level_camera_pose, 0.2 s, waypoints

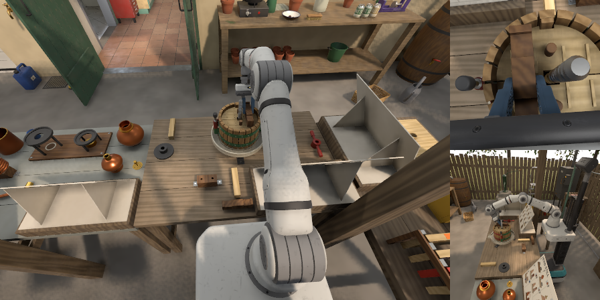R 108 610 684, 4 87 -49, -100 0 -8, 28. Base. Head -5 53. Camera 819, 0 80 60, 100 0 0
R527653421504587451400500492028 B500500500 E500500

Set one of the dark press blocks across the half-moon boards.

R527655421504587450400500493000 B501500500 E499500
